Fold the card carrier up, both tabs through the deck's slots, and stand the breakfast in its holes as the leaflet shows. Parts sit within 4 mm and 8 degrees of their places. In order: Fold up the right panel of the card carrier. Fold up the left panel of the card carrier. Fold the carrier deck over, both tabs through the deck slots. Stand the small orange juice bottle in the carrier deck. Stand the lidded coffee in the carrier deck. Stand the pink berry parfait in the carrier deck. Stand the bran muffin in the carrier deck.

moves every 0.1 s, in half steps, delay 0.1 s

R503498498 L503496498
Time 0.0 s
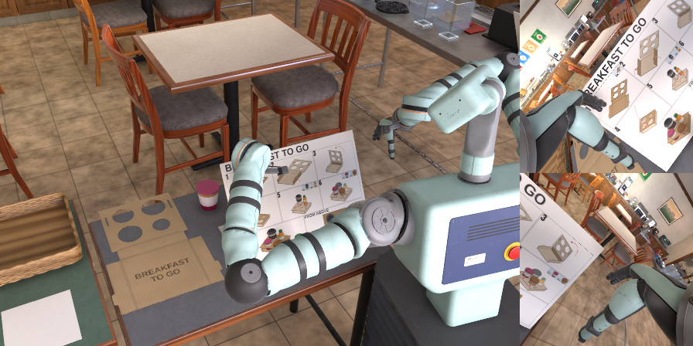C537 R588703552500600500474500597081t513490603i518589604m503590605e662647559 L491709510500600500526500403081t513510603i518411604m503410605e494691418

R505494497498510501500
R509486496497526500500
R511484495496540501500
R508488494494550502500
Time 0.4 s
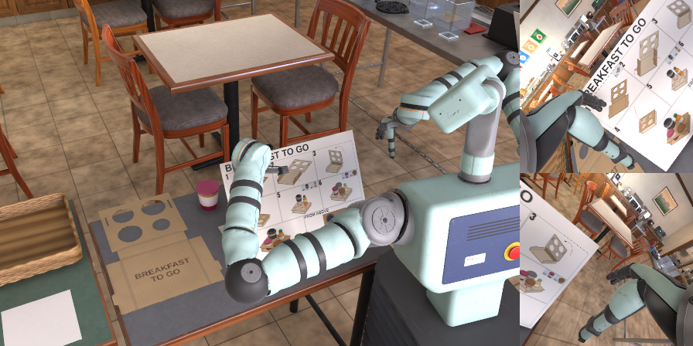C537 R589701552499600498492502600081t513490603i518589604m503590605e660644558 L492709510500600500526500403081t513510603i518411604m503410605e494691418

R508490494493556500500
R509490496493556500500
R509486496496550501500
R511484495496540501500
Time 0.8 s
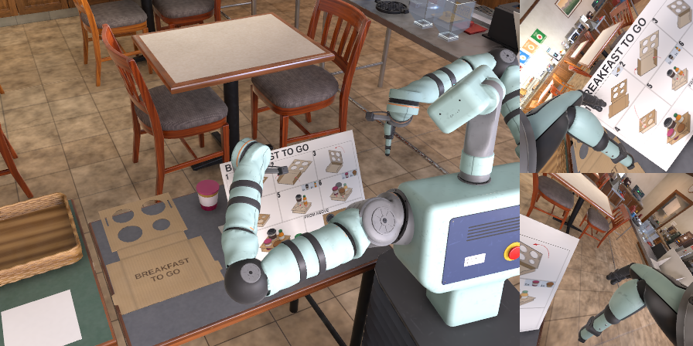C537 R591699551497600493533507594081t513490603i518589604m503590605e654642555 L491709510500600500526500403081t513510603i518411604m503410605e494691418

R511488495497526500500
hold
R503496498500502500500
hold
